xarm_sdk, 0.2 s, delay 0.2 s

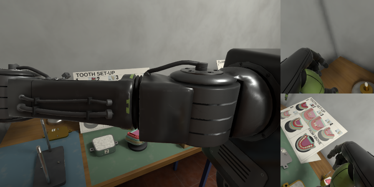R 473 -60 153, 38 33 -86, 56 66 50, 48, tips 15 4 124, 15 90 125, 6 44 75, -10 41 66, -22 40 59. L 549 654 126, 42 21 -88, -15 -94 -30, 33, tips 15 -14 125, 15 -80 126, 6 -44 74, -10 -41 66, -22 -39 59. Base. Camera -128 350 482, 89 -22 -41, -23 -97 4
right.set_servo_cartesian([472.9, -59.8, 152.8, 150.0, 3.9, 137.4])
right.set_gripper_position(428)
right.move_thumb(15.4, 3.7, 124.1)
right.move_index(15.1, 90.3, 125.3)
right.move_middle(6.5, 43.6, 74.7)
right.move_ring(-9.9, 40.6, 66.1)
right.move_little(-21.6, 39.5, 59.4)
left.set_servo_cartesian([549.1, 653.7, 125.6, -161.3, -21.4, -16.1])
left.set_gripper_position(289)
left.move_thumb(15.1, -14.2, 124.6)
left.move_index(15.5, -79.9, 125.7)
left.move_middle(6.5, -43.7, 74.2)
left.move_ring(-10.1, -40.6, 65.8)
left.move_little(-21.7, -38.8, 59.4)
base.move(0.0, 0.0, 0.0)

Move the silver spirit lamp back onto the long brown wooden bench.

right.set_servo_cartesian([473.1, -59.6, 152.6, 150.0, 3.9, 137.4])
right.set_gripper_position(431)
right.move_thumb(15.4, 3.4, 124.0)
right.move_index(15.1, 90.5, 125.3)
right.move_middle(6.5, 43.6, 74.8)
right.move_ring(-9.9, 40.6, 66.2)
right.move_little(-21.4, 39.5, 59.4)
left.set_servo_cartesian([531.5, 648.8, 130.1, -158.0, -20.2, -16.8])
left.move_thumb(15.8, -13.4, 124.5)
left.move_index(15.9, -80.6, 125.0)
left.move_middle(6.5, -43.7, 74.3)
left.move_ring(-10.1, -40.6, 65.6)
left.move_little(-21.3, -38.8, 58.9)
base.move(0.0, -0.1, 0.0)
